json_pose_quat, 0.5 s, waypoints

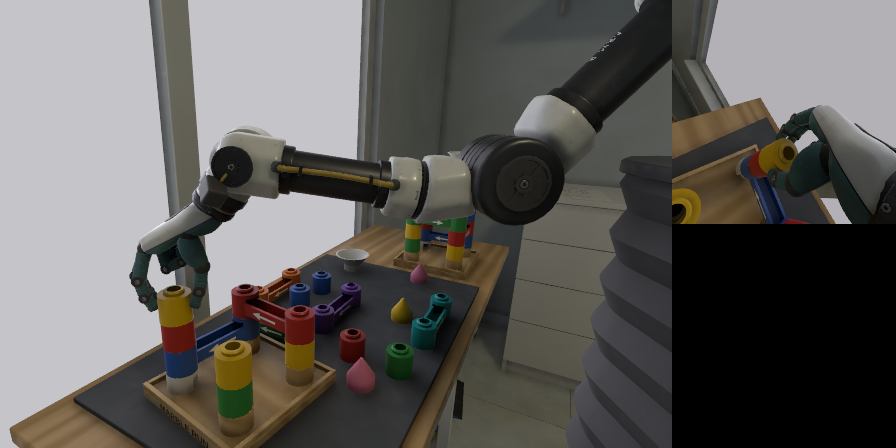R 638 -229 163, 1 -1 -100, 100 0 1, 38, tips 15 20 124, 24 73 125, 6 73 125, -10 43 56, -22 42 51. Base. Camera 433 265 410, -3 -96 -27, -100 2 2
{"arm": {"position": [0.638, -0.229, 0.163], "rotation": [0.005, 0.708, 0.706, 0.002], "gripper": 0.038, "thumb": [0.015, 0.020, 0.124], "index": [0.024, 0.073, 0.125], "middle": [0.006, 0.073, 0.125], "ring": [-0.010, 0.043, 0.056], "little": [-0.022, 0.042, 0.051]}, "base": [0.000, 0.000, 0.000]}

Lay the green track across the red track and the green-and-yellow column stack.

{"arm": {"position": [0.638, -0.229, 0.162], "gripper": 0.057, "thumb": [0.015, 0.010, 0.124], "index": [0.024, 0.083, 0.125], "middle": [0.007, 0.082, 0.125], "ring": [-0.010, 0.041, 0.060], "little": [-0.021, 0.039, 0.057]}}
